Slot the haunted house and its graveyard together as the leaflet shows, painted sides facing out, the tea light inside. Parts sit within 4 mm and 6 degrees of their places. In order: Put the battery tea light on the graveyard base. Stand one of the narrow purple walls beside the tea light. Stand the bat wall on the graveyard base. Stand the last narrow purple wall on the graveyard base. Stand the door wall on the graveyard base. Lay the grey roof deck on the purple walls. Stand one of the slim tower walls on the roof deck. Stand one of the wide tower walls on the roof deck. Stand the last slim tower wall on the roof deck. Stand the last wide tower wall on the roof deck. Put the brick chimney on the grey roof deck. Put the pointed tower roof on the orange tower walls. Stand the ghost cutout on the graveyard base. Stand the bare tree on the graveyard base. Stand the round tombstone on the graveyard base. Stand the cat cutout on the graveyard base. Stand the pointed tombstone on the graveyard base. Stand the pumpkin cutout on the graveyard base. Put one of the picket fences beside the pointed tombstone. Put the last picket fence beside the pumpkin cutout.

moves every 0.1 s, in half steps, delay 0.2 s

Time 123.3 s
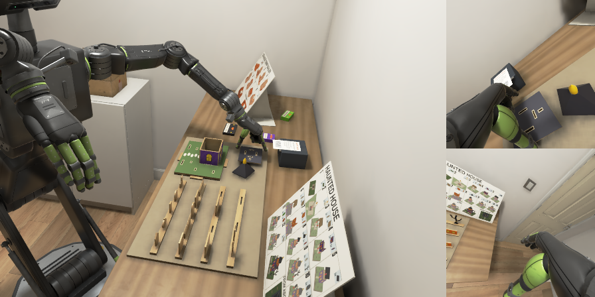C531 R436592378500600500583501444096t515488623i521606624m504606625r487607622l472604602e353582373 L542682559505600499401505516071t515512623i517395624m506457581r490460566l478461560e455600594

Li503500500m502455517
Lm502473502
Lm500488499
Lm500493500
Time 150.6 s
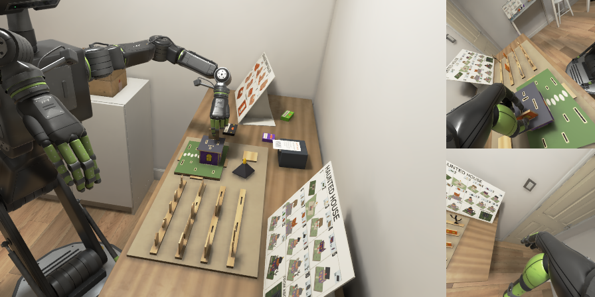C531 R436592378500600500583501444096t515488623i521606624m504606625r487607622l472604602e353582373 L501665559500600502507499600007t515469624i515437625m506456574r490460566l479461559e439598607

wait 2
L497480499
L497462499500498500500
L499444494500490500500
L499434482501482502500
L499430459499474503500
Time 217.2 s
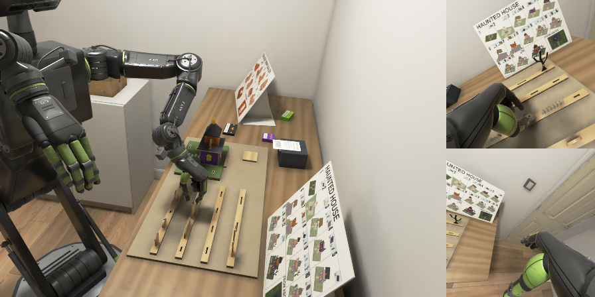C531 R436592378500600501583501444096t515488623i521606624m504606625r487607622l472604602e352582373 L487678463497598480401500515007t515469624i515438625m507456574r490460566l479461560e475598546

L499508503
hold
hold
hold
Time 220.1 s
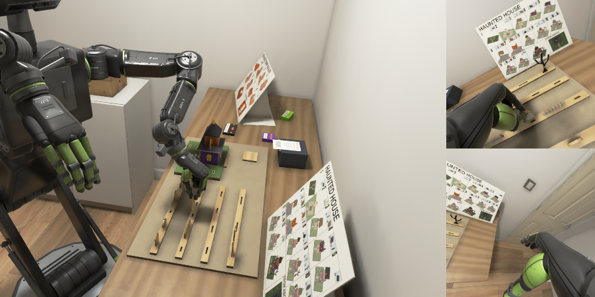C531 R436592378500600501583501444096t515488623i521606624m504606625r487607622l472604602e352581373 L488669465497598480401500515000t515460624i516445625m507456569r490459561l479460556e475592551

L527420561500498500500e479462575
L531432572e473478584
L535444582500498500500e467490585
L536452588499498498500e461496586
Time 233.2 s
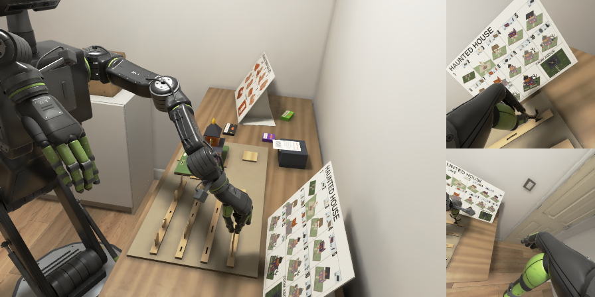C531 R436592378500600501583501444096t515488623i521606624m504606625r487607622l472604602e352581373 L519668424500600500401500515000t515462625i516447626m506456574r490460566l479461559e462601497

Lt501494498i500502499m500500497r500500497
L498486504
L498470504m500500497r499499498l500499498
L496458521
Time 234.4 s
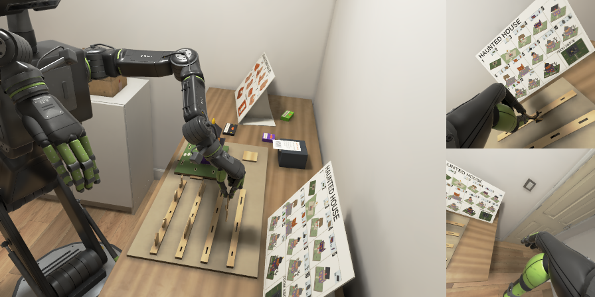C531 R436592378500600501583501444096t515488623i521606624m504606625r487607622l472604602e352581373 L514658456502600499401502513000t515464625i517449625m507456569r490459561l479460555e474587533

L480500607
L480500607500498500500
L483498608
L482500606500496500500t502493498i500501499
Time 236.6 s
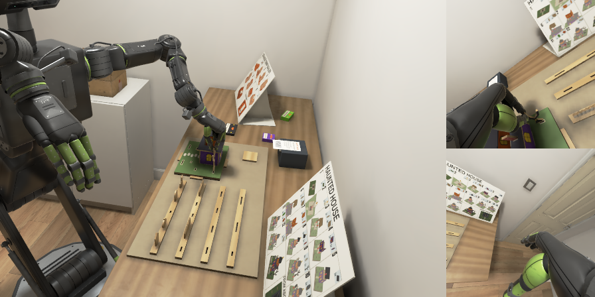C531 R436592378500600500583501444096t515488623i521606624m504606625r487607622l472604602e352581373 L503665527505600499400506508000t516464625i517449625m507456569r490459561l479460555e450595599

L498496497
hold
hold
L501500502500500504500
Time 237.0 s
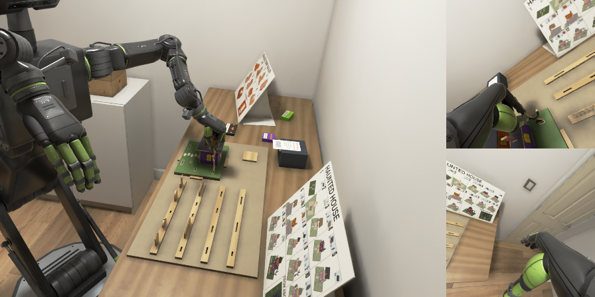C531 R436592378500600500583501444096t515488623i521606624m504606625r487607622l472604602e352581373 L503664526505600499400506508000t516464625i517449625m507456569r490459561l479460555e450595598

L504502500501500509500
L503502498
L500502500
L496504500
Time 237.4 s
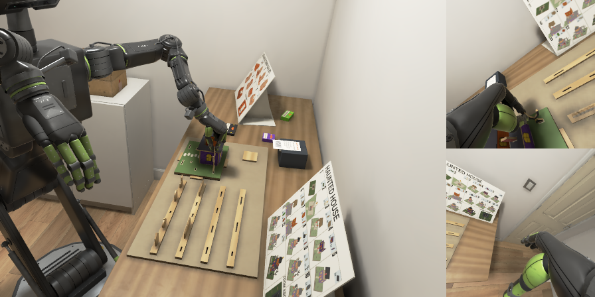C531 R436592378500600500583501444096t515488623i521606624m504606625r487607622l472604602e352581373 L504665526501600499400501508000t516463625i517449625m507456569r490459561l479460555e451594597

L496502500
L497504499
L498506501
hold
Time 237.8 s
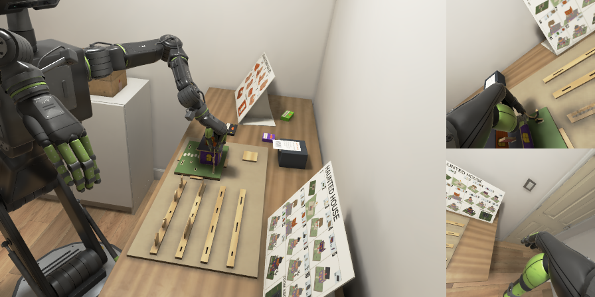C531 R436592378500600500583501444096t515488623i521606624m504606625r487607622l472604602e352581373 L503666526501600499400501508000t516463625i517449625m507456569r490459561l479460555e451595597

hold
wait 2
L497500499
L497502499
L497502499
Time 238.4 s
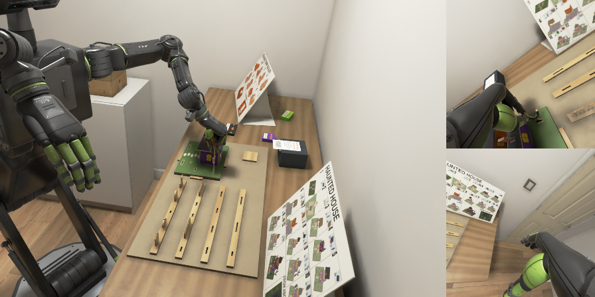C531 R436592378500600500583501444096t515488623i521606624m504606625r487607622l472604602e352581373 L504667526501600499400502508000t516463625i517449625m507456569r490459561l479460555e451595597

L497502499
hold
hold
hold
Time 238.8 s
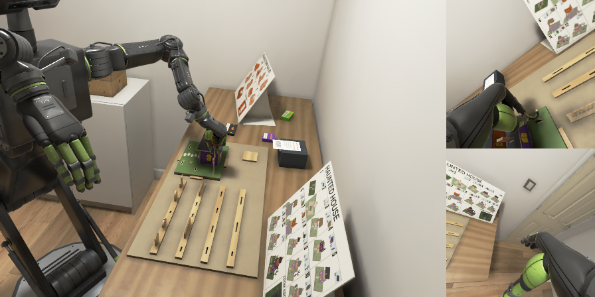C531 R436592378500600500583501444096t515488623i521606624m504606625r487607622l472604602e352581373 L503668526501600499400502508000t516463625i517449625m507456569r490459561l479460555e452595597

Lt500496499i500501500
Lt500499500i500499500
Lt500502500i500498501
Lt500504500i499496501
Lt500510499i498486500m500500501r500500501l500500501
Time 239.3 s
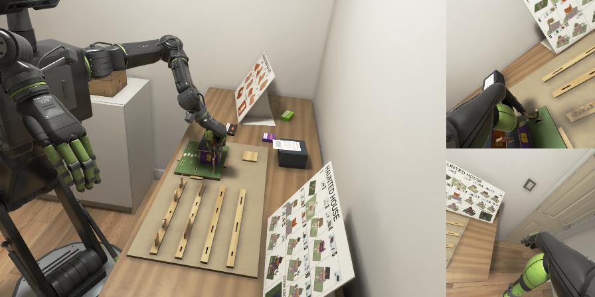C531 R436592378500600500583501444096t515488623i521606624m504606625r487607622l472604602e352581373 L503668526501600499400502508000t515465625i517448626m507456569r490459561l479460555e452595597

Lt500510499i498483500m500500503r500500502l500501502
Lt500503499i499491499m500500504r500501503l500501503
Lt500497500i500498500m500501503r500501503
Li500503500m500500502r500500502
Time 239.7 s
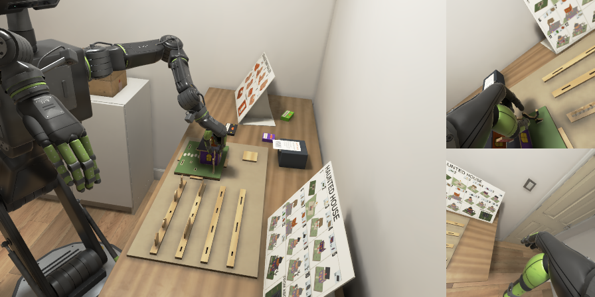C531 R436592378500600500583501444096t515488623i521606624m504606625r487607622l472604602e352581373 L503668526501600499400501508013t515474624i515434626m507456571r490459563l478461557e452595597

Lm500500502r500500502l501500502
hold
hold
L498480501
L495462496
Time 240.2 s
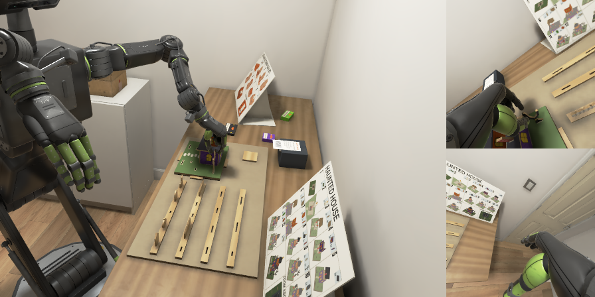C531 R436592378500600500583501444096t515488623i521606624m504606625r487607622l472604602e352581373 L503668526501600499400501508007t515469625i515437626m507456574r490460566l479461559e452595597

L481456476501502502500
L465462453503502501500
L450474432504504500500e541480452
L439486417505504501500e557474431
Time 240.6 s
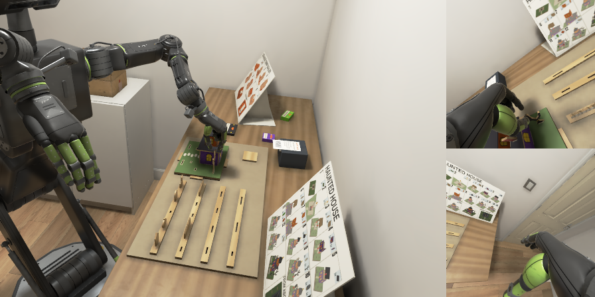C531 R436591379500600500583501444096t515488623i521606624m504606625r487607622l472604602e352581373 L501661523501600500400501508007t515469625i515437626m507456574r490460566l479461560e453593595

L434492413507504500500e562476417
L434498413e559480404
L434508413504504500500e556488390
L436514415505504501500e549496383
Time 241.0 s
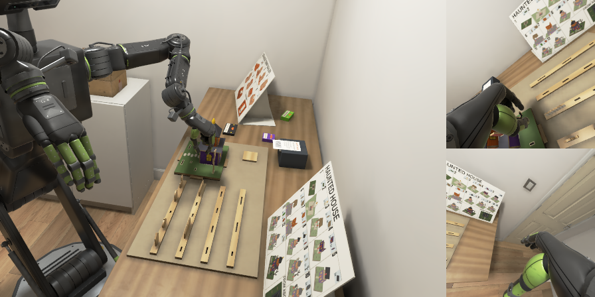C531 R436591378500600500583501444096t515488623i521606624m504606625r487607622l472604602e352581373 L488659506501600504401501511007t515469625i515437626m507456574r490460566l479461560e465589578

L441532424505504501500e539510381
L448550433504504500500e529520388
L461562451504504500500
L475568470
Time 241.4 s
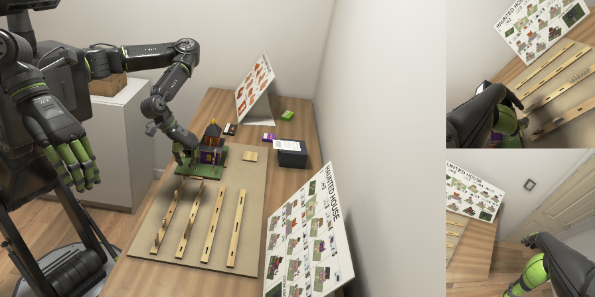C531 R436592378500600501583501444096t515488623i521606624m504606625r487607622l472604602e352581373 L476664488501600508401500514007t515469625i515437626m507456574r490460566l479461560e474590553

L488564488502502499500
L495554499502502499500
L498540501
L498528501e500512488
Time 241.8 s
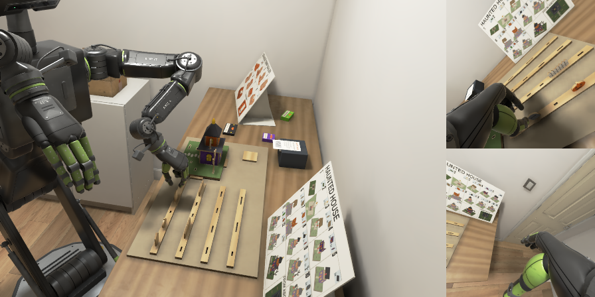C531 R436592378500600501583501444096t515488623i521606624m504606625r487607622l472604602e352581373 L471680482502599510401500516007t515469625i515437626m507456574r490460566l479461560e475598544

L498512501
hold
L499498503
hold
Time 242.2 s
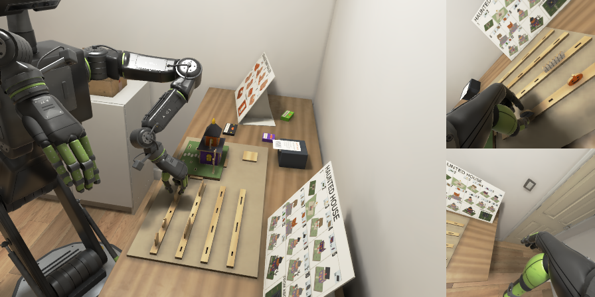C531 R436592378500600501583501444096t515488623i521606624m504606625r487607622l472604602e352582373 L471684482502599510401500516007t515469625i515437626m507456574r490460566l479461560e475600542

hold
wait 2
L499500503
hold
hold
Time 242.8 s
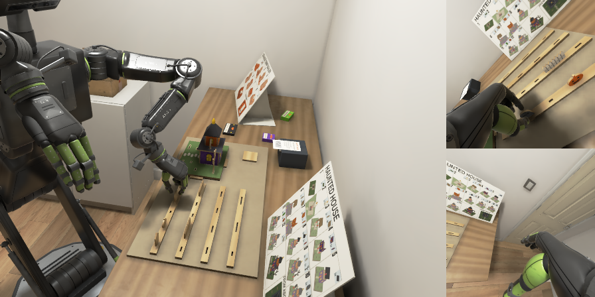C531 R436592378500600501583501444096t515488623i521606624m504606625r487607622l472604602e352582373 L471684482502599510401500516007t515469625i515437626m507456574r490460566l479461560e475600543

hold
Lt500495500i501506500
hold
Lt500495500i501507500
Lt500495500i501507500
Lt500495500i501506500
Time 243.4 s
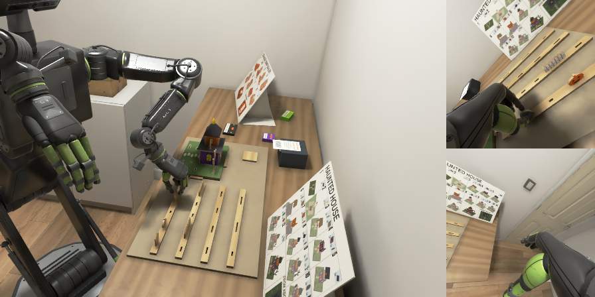C531 R436592378500600501583501444096t515488623i521606624m504606625r487607622l472604602e352582373 L471684482502599510401500516001t515465625i516442626m507456574r490460566l479461560e475600543

Lt500495500i501505499
Lt500498499i501505499
Lt500495498i501507498m500500498r500500498l500500498
L498488501m500500497r500500497
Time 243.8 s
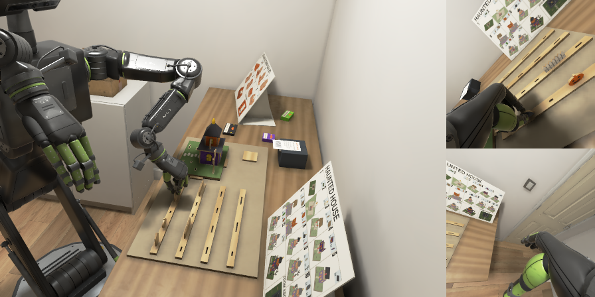C531 R436592378500600501583501444096t515488623i521606624m504606625r487607622l472604602e352582373 L471684482502599510401500516000t515462625i517446626m507456574r490460566l479461560e475600543

L498470501t500493498i500507498l500500497
L500448504m500500497r500499497
L502426508
L509412518500498500500i501506498m500500497l500499498e495448535
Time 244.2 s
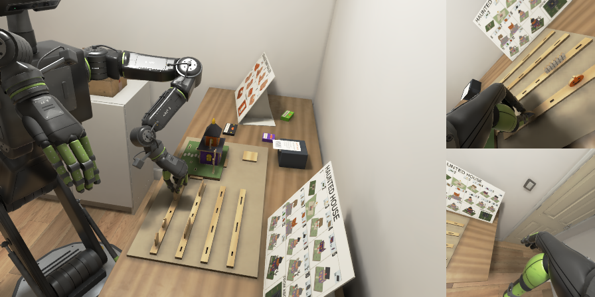C531 R436592378500600501583501444096t515488623i521606624m504606625r487607622l472604602e352582373 L471678483502599510401500516000t515462625i516448626m507456571r490460563l479461557e475597545

L517406532e491440554
L527408549499498498500
L533418564
L539432577
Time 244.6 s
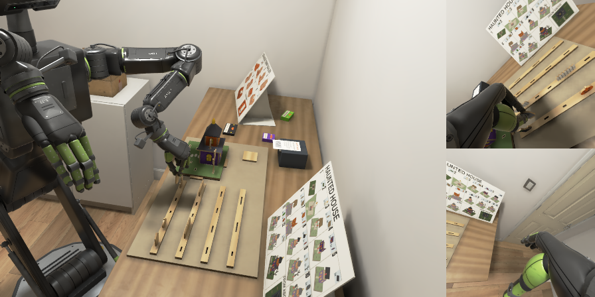C531 R436592378500600501583501444096t515488623i521606624m504606625r487607622l472604602e352581373 L474661487502599510401501515000t515462625i516447626m507456568r490459561l478460555e473586557

L543444584502498499500
L543456588
L539464593501498497500
L536470600
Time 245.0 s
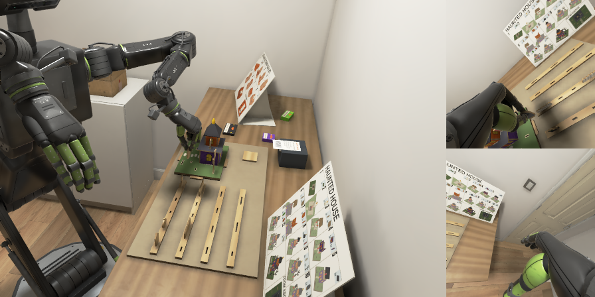C531 R436592378500600501583501444096t515488623i521606624m504606625r487607622l472604602e352581373 L484647507503599510401502513000t515462625i516447626m507456568r490459561l478460555e463585581

L533476602499498498500
L526482603t502494498r500500499
L519486607501498497500
L513490608e406556561
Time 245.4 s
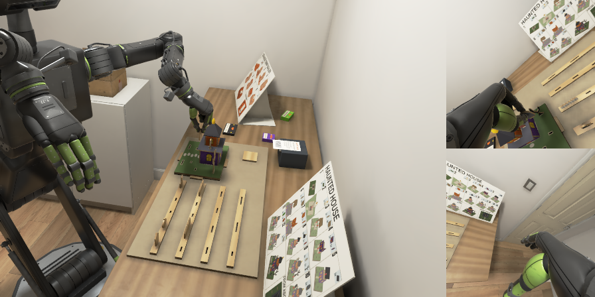C531 R436592378500600501583501444096t515488623i521606624m504606625r487607622l472604602e352581373 L491642526504600509401503512000t515462625i516447626m507456568r490459561l478460555e446594602

L506492608501498497500e407560546
L501500607e404558538
L496508607502498499500e405552528
L490526601502498499500e407546520
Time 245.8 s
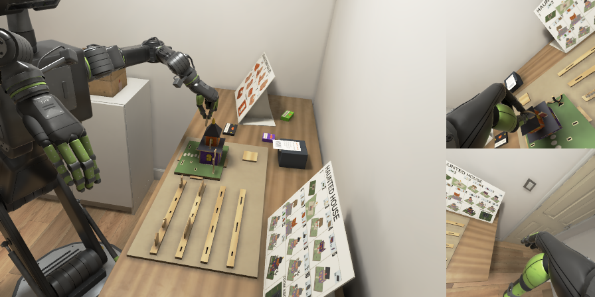C531 R436592378500600501583501444096t515488623i521606624m504606625r487607622l472604602e352581373 L494640549505599509401504511000t515462625i516447626m507456568r490459560l478460555e425607613

L490548589501498497500e412536513
L490570573501498497500e425526507
L491586552e443522501
L492594530e464520498
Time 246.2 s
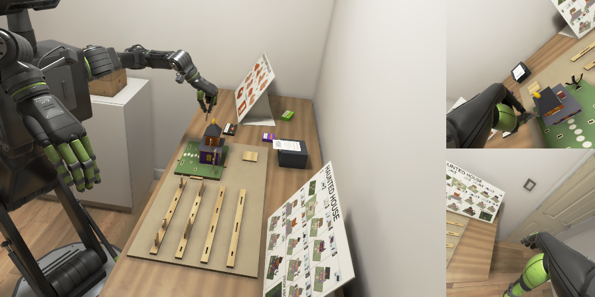C531 R436591378500600500583501444096t515488623i521606624m504606625r487607622l472604602e352581373 L493649570506599509401505510000t516462625i516447626m507456568r490459560l478460555e406615617

L495590512501498497500e482516497
L497580502e495514496
L497566499e500514496
L497550499e500514496
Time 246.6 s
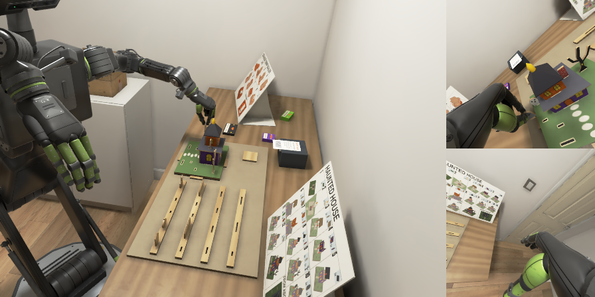C531 R436592378500600500583501444096t515488623i521606624m504606625r487607622l472604602e352581373 L492669576506599510401505509000t516462625i516447626m507456568r490459560l478460555e401619616

L497536499e500514496
L497520499
L498508501
hold
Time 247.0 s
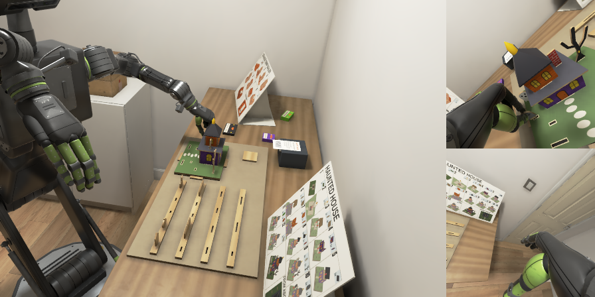C531 R436592378500600500583501444096t515488623i521606624m504606625r487607622l472604602e352581373 L492680576507599510401506509000t516462625i516447626m507456568r490459560l478460555e401621615

hold
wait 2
L496496498
hold
L496496498
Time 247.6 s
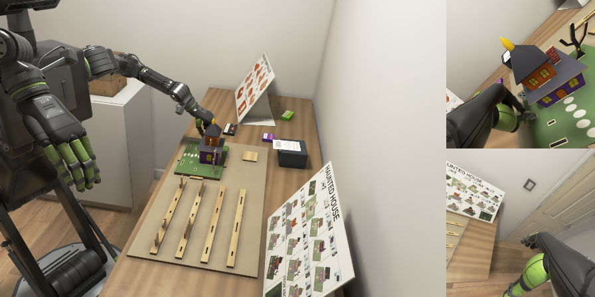C531 R436592378500600500583501444096t515488623i521606624m504606625r487607622l472604602e352581373 L492680576507599510401506508000t516462625i516447626m507456568r490459560l478460555e401621615

hold
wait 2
L500498500499500498500
L501500502498500497500
L501502502500500496500
